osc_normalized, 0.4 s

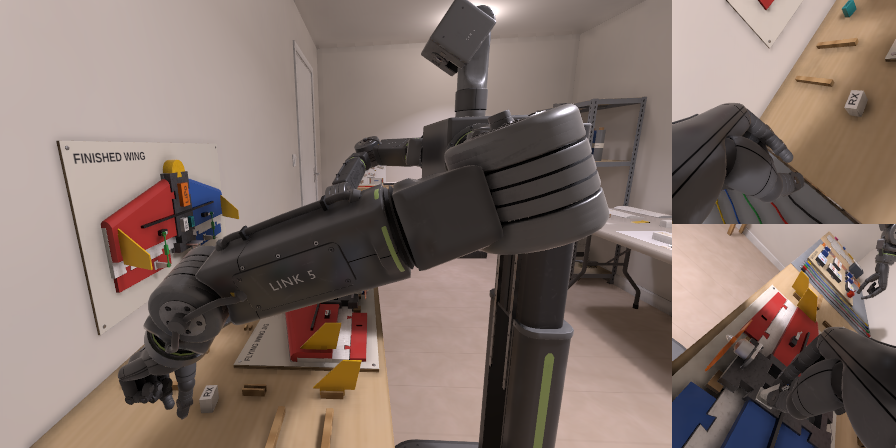R 346 -106 112, 0 0 -100, 2 100 0, 0, tips 13 32 105, 13 46 106, 5 37 55, -8 35 49, -18 34 44. L 522 441 120, 0 0 -100, -91 42 0, 6, tips 13 -26 105, 13 -52 105, 6 -37 62, -8 -34 55, -18 -32 50. Base. Camera 286 770 426, 8 -97 -23, -100 -8 -3

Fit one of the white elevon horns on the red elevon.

[-0.156, 0.577, 0.030, 0.000, 0.000, 0.000, 1.00, 0.000, 0.000, 0.000, 0.000, 0.000, 0.000, 0.000, 0.000, 0.000, 0.000, 0.000, 0.000, 0.000, 0.000, 0.000, 0.000, 0.002, -0.001, 0.000, 0.000, 0.000, 0.85, 0.000, 0.000, 0.000, 0.000, 0.000, 0.000, 0.000, 0.000, 0.000, 0.000, 0.000, 0.000, 0.000, 0.000, 0.000, 0.000, 0.000, 0.000]
